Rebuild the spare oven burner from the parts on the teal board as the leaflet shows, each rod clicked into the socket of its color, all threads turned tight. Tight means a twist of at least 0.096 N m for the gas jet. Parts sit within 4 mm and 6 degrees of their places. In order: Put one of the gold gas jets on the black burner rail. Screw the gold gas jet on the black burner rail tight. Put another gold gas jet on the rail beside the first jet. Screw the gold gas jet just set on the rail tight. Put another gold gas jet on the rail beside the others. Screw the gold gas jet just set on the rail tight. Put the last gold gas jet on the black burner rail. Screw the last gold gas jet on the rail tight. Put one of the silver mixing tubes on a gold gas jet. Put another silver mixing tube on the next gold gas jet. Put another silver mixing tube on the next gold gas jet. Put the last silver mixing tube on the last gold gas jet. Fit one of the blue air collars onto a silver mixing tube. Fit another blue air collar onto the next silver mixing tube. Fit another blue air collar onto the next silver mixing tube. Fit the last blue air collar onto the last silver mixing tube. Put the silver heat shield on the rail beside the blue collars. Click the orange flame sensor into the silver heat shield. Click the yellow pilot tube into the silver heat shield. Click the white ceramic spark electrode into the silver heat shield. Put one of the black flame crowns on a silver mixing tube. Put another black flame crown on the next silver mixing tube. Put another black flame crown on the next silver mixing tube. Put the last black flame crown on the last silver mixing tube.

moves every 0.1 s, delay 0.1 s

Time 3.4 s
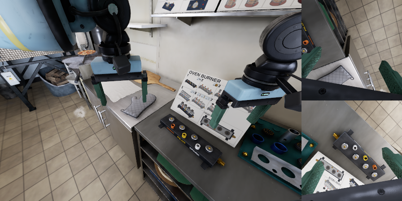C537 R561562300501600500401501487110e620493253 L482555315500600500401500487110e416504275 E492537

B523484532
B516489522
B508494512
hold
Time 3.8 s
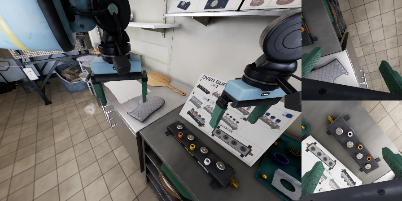C537 R562562300501600500401501487110e621493253 L483555315500600500401500487110e416504275 E492537

hold
hold
hold
hold
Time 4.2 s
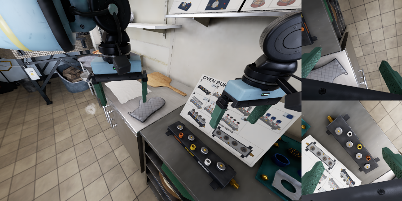C537 R562562300501600501401501487110e621493254 L483555316500600501401500487110e417504276 E492537

hold
hold
hold
hold
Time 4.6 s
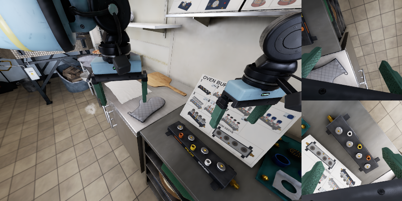C537 R562562300501600500401501487110e621493254 L483555316500600501401500487110e417504276 E492537

R502499502500501500500
R506498503501502499500
R510496505502503499500
R515495506503505499500e503499490
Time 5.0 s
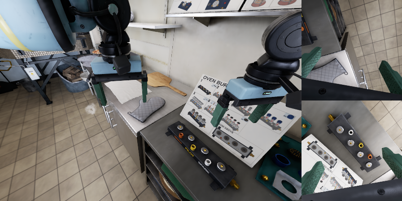C537 R564561302502600502401502489110e622494253 L483555316500600501401500487110e417504276 E492537

R520493508503506498500e503497487
R523491509504507498500e504498485
R527490510505509498500e506500483
R532488509505510498500e507501481
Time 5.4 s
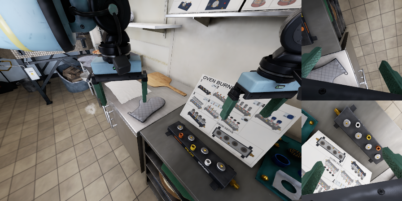C537 R574558305504600508400504501110e624493246 L483555316500600500401500487110e417504276 E492537

R537487508505511497500e508502479
R541487507505513497500e508503478
R545487505505514498500e509505476
R548487502505514498500e510506474
